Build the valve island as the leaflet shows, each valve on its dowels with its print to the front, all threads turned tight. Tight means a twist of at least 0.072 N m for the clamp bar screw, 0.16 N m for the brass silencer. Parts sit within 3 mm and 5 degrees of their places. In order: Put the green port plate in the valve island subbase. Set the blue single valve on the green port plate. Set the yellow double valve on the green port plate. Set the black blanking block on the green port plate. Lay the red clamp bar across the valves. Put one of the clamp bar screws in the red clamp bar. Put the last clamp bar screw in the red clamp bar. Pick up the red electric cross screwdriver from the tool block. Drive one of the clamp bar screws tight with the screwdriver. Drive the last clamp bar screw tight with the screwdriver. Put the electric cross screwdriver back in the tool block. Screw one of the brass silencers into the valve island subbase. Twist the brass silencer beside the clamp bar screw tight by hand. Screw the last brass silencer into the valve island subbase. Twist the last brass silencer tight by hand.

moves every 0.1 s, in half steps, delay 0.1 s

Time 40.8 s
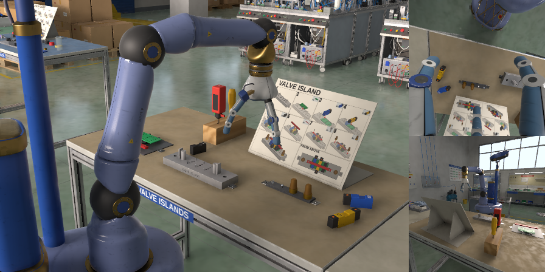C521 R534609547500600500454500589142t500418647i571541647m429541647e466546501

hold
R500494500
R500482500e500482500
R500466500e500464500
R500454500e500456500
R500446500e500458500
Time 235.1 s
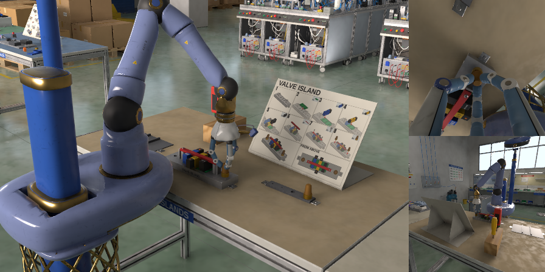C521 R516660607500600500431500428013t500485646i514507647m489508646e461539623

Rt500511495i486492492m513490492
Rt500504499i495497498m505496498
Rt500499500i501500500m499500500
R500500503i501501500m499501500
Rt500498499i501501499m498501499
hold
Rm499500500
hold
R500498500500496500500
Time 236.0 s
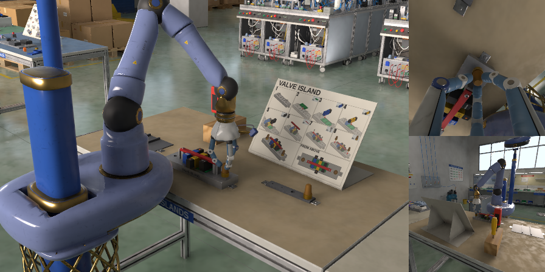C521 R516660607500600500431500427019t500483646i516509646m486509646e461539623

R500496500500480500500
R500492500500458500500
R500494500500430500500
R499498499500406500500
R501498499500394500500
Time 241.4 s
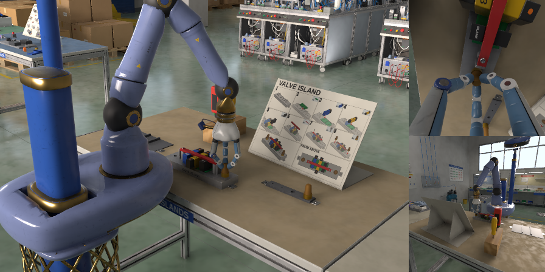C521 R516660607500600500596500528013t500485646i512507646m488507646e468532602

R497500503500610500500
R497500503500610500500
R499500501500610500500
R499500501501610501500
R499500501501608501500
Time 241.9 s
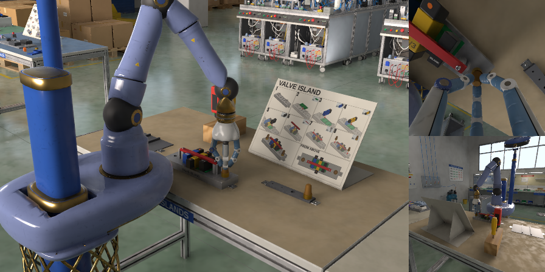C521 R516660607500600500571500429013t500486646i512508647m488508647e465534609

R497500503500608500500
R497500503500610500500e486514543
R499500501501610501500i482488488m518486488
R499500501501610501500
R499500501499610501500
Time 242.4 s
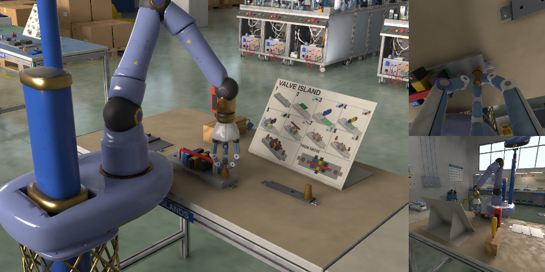C521 R516660607500600501474501403012t500486646i513508647m488507646e462537619

R499500504499602501500
R499500504500564500500
R499500501
hold
hold
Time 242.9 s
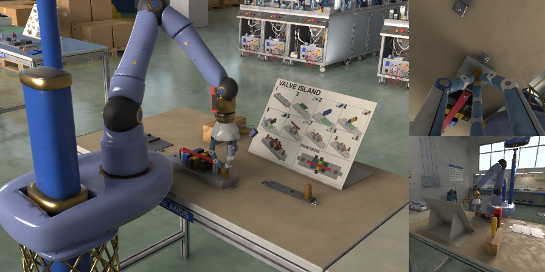C521 R516660607500600500431500428013t500485647i514507647m488508647e461541625

Rt500508497i490494495m509493495
Rt500499500i499500500m501500500
Ri501500500m499500500
Rt500499500i501501500m498500500
Rt500498499i501501499m498500499
Ri501501499m498501499
Rt500498500
Rm499501500
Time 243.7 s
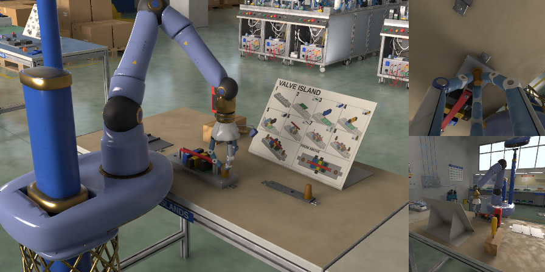C521 R516660607500600500431500427020t500482646i517509647m486509646e461541625

R500498500500490500500
R500492500500472500500
R500492500500444500500t500501500
R500496500500414500500
R501498499500398500500
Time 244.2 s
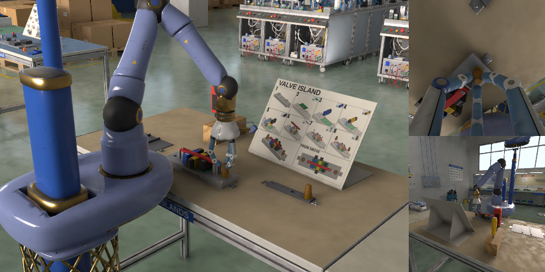C521 R516659607500600500467500406020t500482647i517510647m485509646e461537620

R500498500500394500500m499500500
R500500500500394500500t500499500
R500500500500394500500
R500498500501392499500
R500498500501392499500
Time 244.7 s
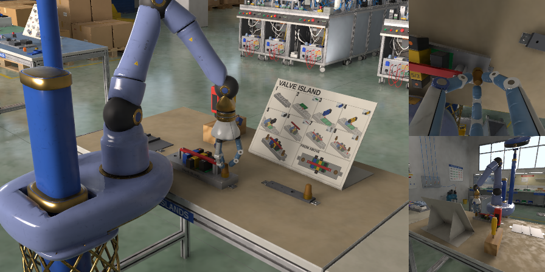C521 R516659607500600500564500423021t500482647i517510647m484509646e464533609

R499498499500392500500
R501500499499392499500
R501500499499392499500
R500498500500394500500e505498483
R500498500500394500500
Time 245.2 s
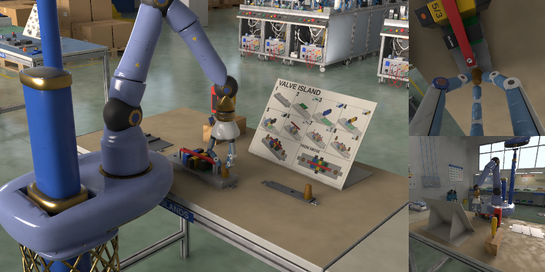C521 R516659607500600500599500516021t500482647i517510647m484509646e466531602

R500500500500394500500
R500500500500394500500
R500498500499392499500
R500498500499392499500
R500500500500394500500
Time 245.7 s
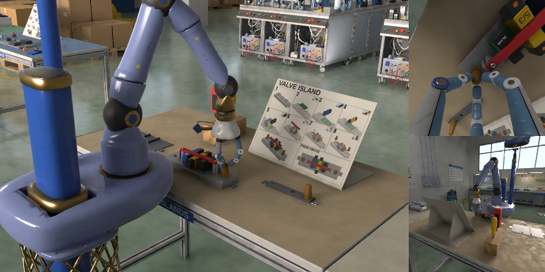C521 R516659607500600500537500593021t500482647i517510647m484509646e468531596

R501500499500394500500
R500500500499392499500
R500498500499392499500
R500498500499394501500
R500502500499396501500
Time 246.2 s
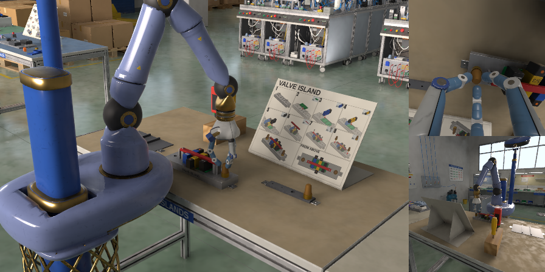C521 R516659607500600500439500579021t500482647i517510647m484509646e470530592

R500508500500404500500
R499510499500430500500
R499504499500466500500
R500500500
hold
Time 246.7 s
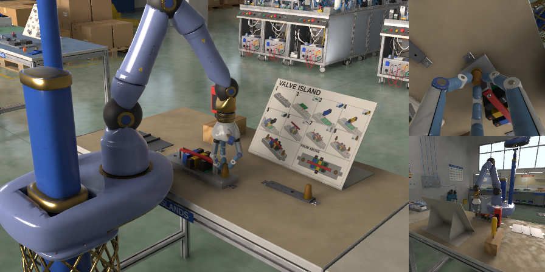C521 R516660607500600500407500538021t500482647i517510647m484509646e472531590

hold
Rt500505500i496498500m503498500
R500500500
Rt500505500i496498500m503498500
Rt500499500m504498501
Rt500505498i495497498m504498498
Rt500511494i488493493m511494493
Rt500517491i482489488m517490488
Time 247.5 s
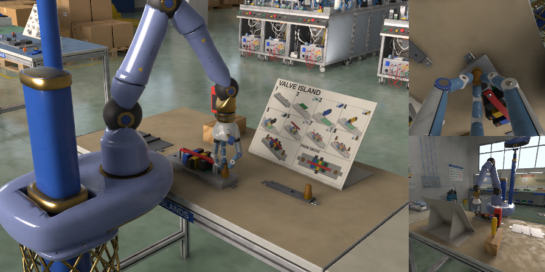C521 R516660607500600500408500538015t500484647i513508647m487508647e472531590

Ri482489488
hold
hold
R500500500500526500500m516490489
R500500500500570500500
R499498501500600500500
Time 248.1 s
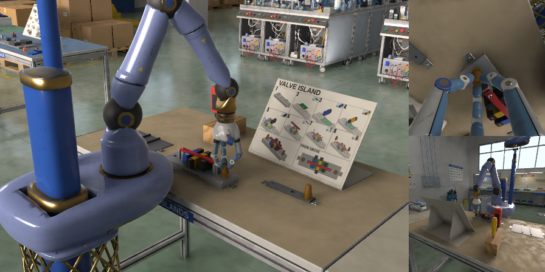C521 R516660607500600500415500552013t500486646i512507646m488507646e472531591

R499500501500608500500
R499500501500610500500e490500524
R499498501500610500500
R499500501501612501500
R499500501503612500500
